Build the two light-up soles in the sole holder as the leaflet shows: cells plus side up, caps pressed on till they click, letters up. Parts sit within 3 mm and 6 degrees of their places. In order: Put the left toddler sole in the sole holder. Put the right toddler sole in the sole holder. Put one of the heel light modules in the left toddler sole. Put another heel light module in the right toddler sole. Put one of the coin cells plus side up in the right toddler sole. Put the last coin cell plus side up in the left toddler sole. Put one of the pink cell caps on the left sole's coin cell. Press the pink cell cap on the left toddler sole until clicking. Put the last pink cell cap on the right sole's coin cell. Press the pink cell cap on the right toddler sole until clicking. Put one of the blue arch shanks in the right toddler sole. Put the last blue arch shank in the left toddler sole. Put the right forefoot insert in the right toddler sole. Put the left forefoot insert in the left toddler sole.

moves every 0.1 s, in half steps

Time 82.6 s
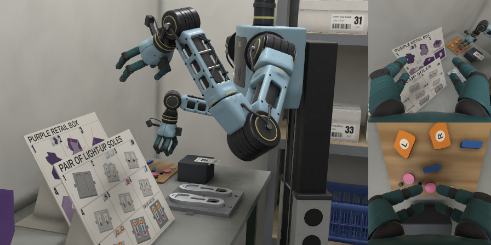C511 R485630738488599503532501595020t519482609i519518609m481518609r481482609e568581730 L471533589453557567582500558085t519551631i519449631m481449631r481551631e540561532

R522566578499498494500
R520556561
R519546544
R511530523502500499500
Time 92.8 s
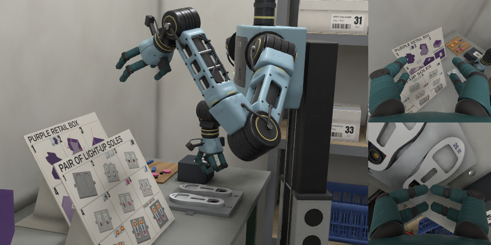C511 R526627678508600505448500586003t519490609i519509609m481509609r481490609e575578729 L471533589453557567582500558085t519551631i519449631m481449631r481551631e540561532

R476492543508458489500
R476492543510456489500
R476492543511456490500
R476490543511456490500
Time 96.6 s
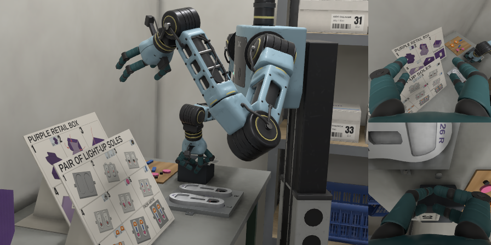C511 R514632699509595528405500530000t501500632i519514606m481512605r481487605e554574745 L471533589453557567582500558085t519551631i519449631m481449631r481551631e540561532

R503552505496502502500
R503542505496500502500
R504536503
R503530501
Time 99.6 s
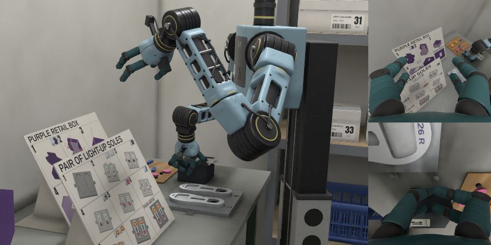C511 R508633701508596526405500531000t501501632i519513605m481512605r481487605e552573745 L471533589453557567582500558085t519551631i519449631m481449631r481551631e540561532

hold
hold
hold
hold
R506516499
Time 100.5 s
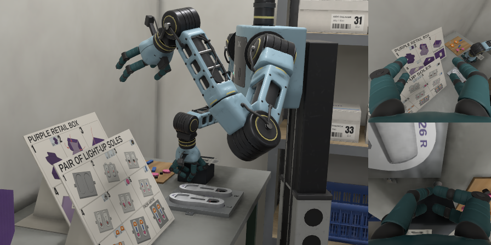C511 R509639701509596527405500531000t501501632i519513605m481512605r481487605e553574744 L471533589453557567582500558085t519551631i519449631m481449631r481551631e540561532

R504526500
R496518502
R490512503
R487506504
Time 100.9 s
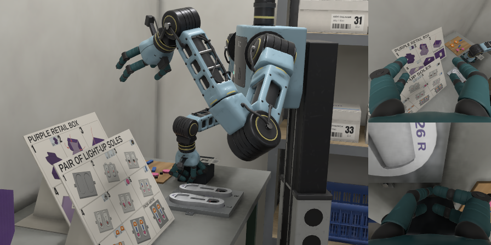C511 R508642701509596526405500531000t501500632i519513605m481512605r481487605e553575743 L472532589453557567582500558085t519551631i519449631m481449631r481551631e540561532

R485504505
R484504508
R482504509
R482504509
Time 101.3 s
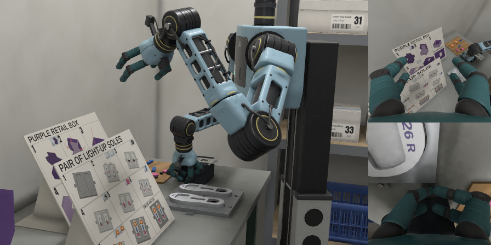C511 R506642702509596526405500531000t501500632i519513605m481512605r481487605e552575743 L472533589453557567582500558085t519551631i519449631m481449631r481551631e540561532

R482504509
R482504509
R482504509
R482504509e486498502
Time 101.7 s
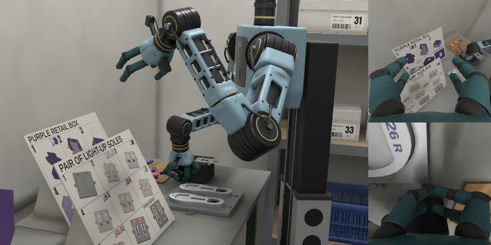C511 R503642703509596526405500531000t501500632i519513605m481512605r481487605e550575743 L472533589453557567582500558085t519551631i519449631m481449631r481551631e540561532

R484502508
R487500506
R491492504
R497476504t500501500
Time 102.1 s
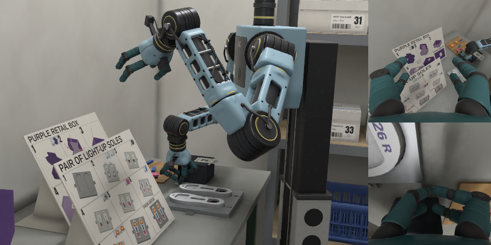C511 R501641703509596526405500531000t501500632i519513605m481512605r481487605e548575743 L471533589453557567582500558085t519551631i519449631m481449631r481551631e540561532

R501460502
R504450500t500500501
R503452501t500499500
R503466501500502500500
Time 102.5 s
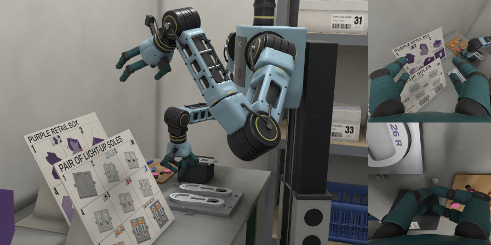C511 R501634703508596526405500531000t501500633i519513605m481512605r481487605e548574745 L471532589453557567582500558085t519551631i519449631m481449631r481551631e540561532

R501482502
hold
R501498502500500500500
hold
R503500501
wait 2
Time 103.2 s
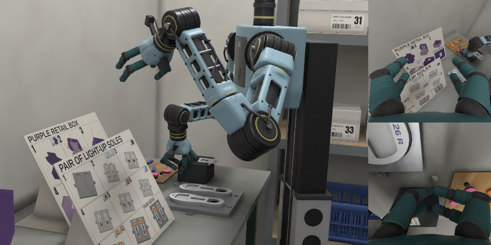C511 R501632703508596526405500531000t501500632i519513605m481512605r481487605e548574745 L471533589453557567582500558085t519551631i519449631m481449631r481551631e540561532

R502500499
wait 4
Rt502491504i500505509m500506509r500495509
Rt506472507i500521522m500522522r500479522
Rt513449503i500541526m500541526r500459526
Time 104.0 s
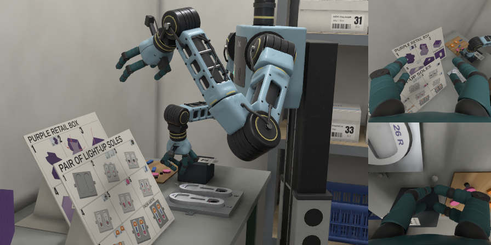C511 R501632703508596526405500531011t503491636i519518613m481518613r481482614e548574745 L471533589453557567582500558085t519551631i519449631m481449631r481551631e540561532

Rt515446497i500547518m500548518r500452518
Rt510464495i500536507m500536507r500464507
Rt505480494
Rt503491496i500508499m500508499r500492499
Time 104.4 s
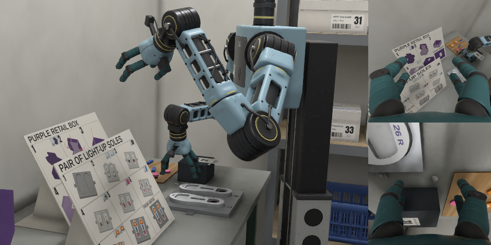C511 R501632703508596526405500531107t517440634i519563632m481563632r481437632e548574745 L471533589453557567582500558085t519551631i519449631m481449631r481551631e540561532

Rr500497499
R502498499498502501500t501503499i500495500m500494500r500505500
R500490496493508503500t500511500i500488500m500488500r500512500
R496482491487514506500t500511500
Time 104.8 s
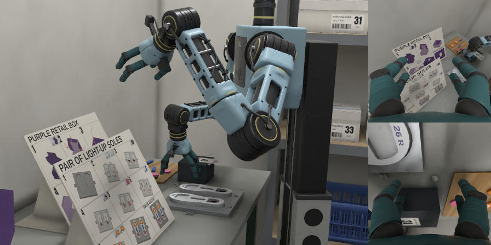C511 R501632703508597525405500532105t519440632i519561632m481560632r481439632e548574745 L471533589453557567582500558085t519551631i519449631m481449631r481551631e540561532

R492472488479522508500t500510499i500490499m500490499r500510499
R490468485476526509500t500510499i500490499m500490499r500510499
R490464483475530512500t500510497i500489498m500489498r500510499
R489464481474530515500t500512490i500488491m500488491r500511492
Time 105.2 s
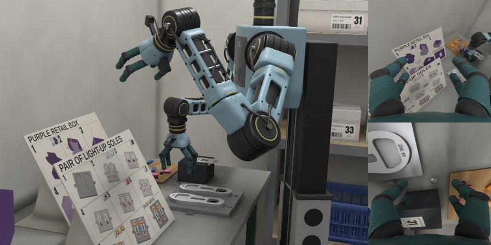C511 R499627700506599511411500545078t518453631i519548631m481548631r481452631e552573746 L471533589453557567582500558085t519551631i519449631m481449631r481551631e540561532

R489464481475532517500t500515485i500486486m500486486r500513487
R490464483475530517500t500515484i500484483m500484483r500517483
R490468485478528515500t500512487i500487486m500487486r500514485
R493474486482522513500t500509492i500490490m500490490r500510489
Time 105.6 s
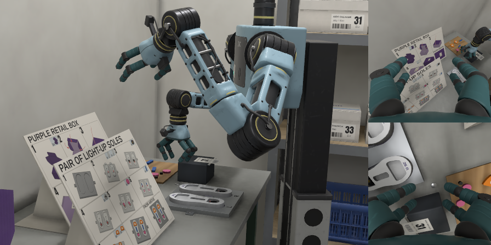C511 R497621697497600497420500560043t519471614i519530615m481530615r481469616e557572747 L471533589453557567582500558085t519551631i519449631m481449631r481551631e540561532

R496484491489516510500t500508496i500491494m500491494r500508493
Rt500509498i500492497m500492497r500508496
Rt500503499i500492498m500492498r500509498
Rt500504499r500504499
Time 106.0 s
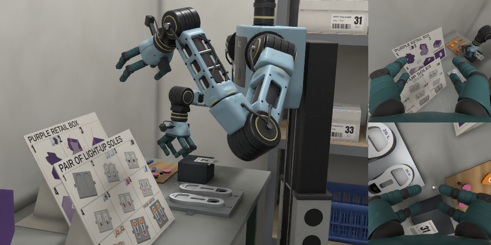C511 R496619696493599492425500566024t519480609i519521610m481521610r481478609e560571747 L471533589453557567582500558085t519551631i519449631m481449631r481551631e540561532

Ri500498499m500498499r500502499
Rt500505498i500495497m500495497r500505497
Rt500501499i500497498m500497498r500503498 B499503497
Rt500503498i500493497m500493497r500507497 B496510488
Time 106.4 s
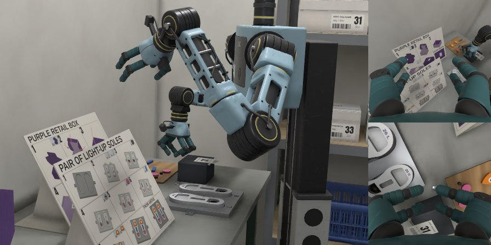C511 R496619696493599492425500566017t519484608i519516607m481516607r481483607e560571747 L471533589453557567582500558085t519551631i519449631m481449631r481551631e540561532

R502498499t500499502i500501502m500501502r500499502 B491522474
Rt500499501i500502502 B487534460
B484545448
Rm500502501 B481553439
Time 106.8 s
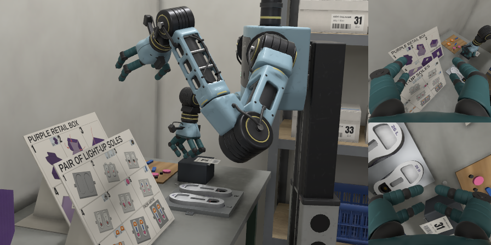C511 R507619691492599493432500573017t519483609i519516609m481516609r481483609e576571735 L472532588460557571587500549085t519551631i519449631m481449631r481551631e534561523

R501498494 B479560432
B478563427
B478564426
B479563427
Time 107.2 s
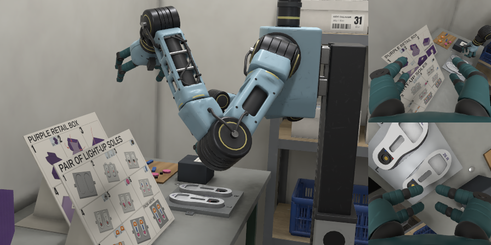C511 R527619678491599495448500585018t519483609i519517609m481517609r481482609e603571707 L472533583475557578595500530085t519551631i519449631m481449631r481551631e519561508

B480559432
B482552440
B484543450
B488533462
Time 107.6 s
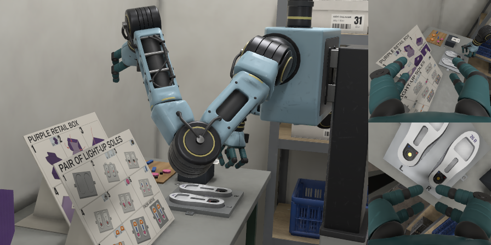C511 R541619662490599497464499593018t519483609i519517609m481517609r481482609e622571679 L470533579489557581599500513085t519551631i519449631m481449631r481551631e504561498

B492521475
B496509489
hold
hold
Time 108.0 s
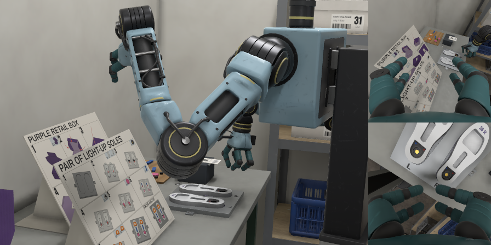C511 R545619659490599497468500595018t519483609i519517609m481517609r481482609e626571671 L470533579493557582600500509085t519551631i519449631m481449631r481551631e500561496

hold
hold
hold
hold
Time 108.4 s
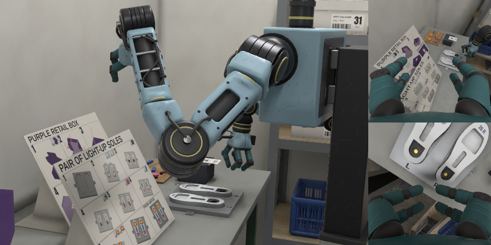C511 R545619659490599497468500595018t519483609i519517609m481517609r481482609e626571671 L470533579493557582600500509085t519551631i519449631m481449631r481551631e500561496

hold
hold
R490502510500496500500
R474506521500492500500
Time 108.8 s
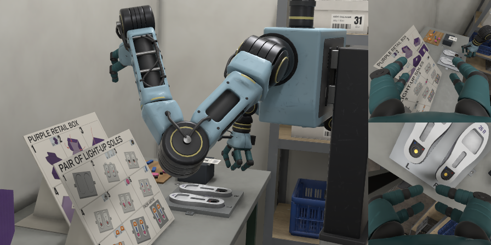C511 R545619660490599497468500595018t519483609i519517609m481517609r481482609e625572672 L470533580493557582600500509085t519551631i519449631m481449631r481551631e500561496

R449512540500484500500
R427516557500476500500
R411520570500472500500
R404520577499468502500
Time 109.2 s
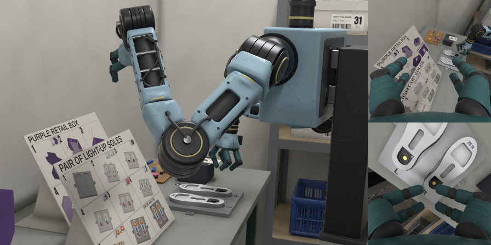C511 R534622668491600495457500590018t519483609i519517609m481517609r481482609e615574675 L470533579493557582600500509085t519551631i519449631m481449631r481551631e500561496

R400520580501468503500
R400520580501468503500
R398520579501468503500
R397520580501468503500
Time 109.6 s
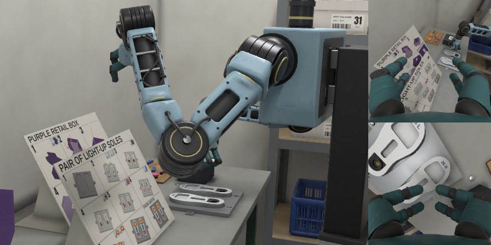C511 R517626681492599493441501581018t519483609i519517609m481517609r481482609e597575679 L470533579493557582600500509085t519551631i519449631m481449631r481551631e500561496

R400522580502468501500
R406524579503470502500
R422530568503474502500
R439536558502480504500
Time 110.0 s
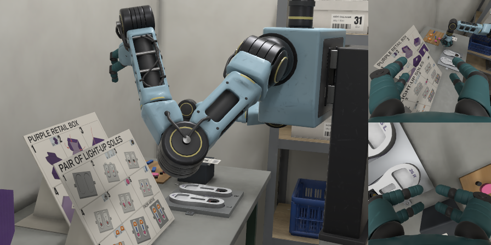C511 R501630694494599492428501569018t519483609i519517609m481517609r481482609e578571680 L470533580493557582600500509085t519551631i519449631m481449631r481551631e500561496

R461548546
R478556536
R491554523
R498546513
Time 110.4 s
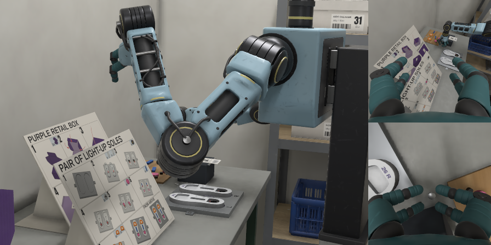C511 R495639700493599491424501566018t519482609i519517609m481517609r481482609e569568678 L470533579493557582600500509085t519551631i519449631m481449631r481551631e500561496

R503528507
hold
hold
R503500499
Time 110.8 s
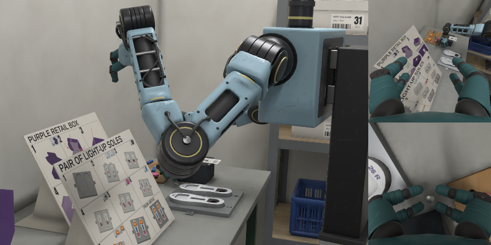C511 R495643701493599492425500566018t519482609i519517609m481517609r481482609e567568677 L470533579493557582600500509085t519551631i519449631m481449631r481551631e500561496

hold
hold
R501508498
R500516500
R500522500
